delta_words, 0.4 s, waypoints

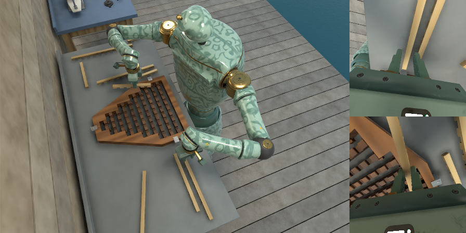R -211 999 810, -3 100 0, -8 0 100, 15. L 73 1008 385, 0 100 0, -93 0 -36, 28. Base. Camera 1080, 1 86 52, 100 -1 0

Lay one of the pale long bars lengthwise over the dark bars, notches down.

R right 70 down 10 near 15 ccw 15 close 15 L right 20 down 8 near 62 tipaway 0 B500500500
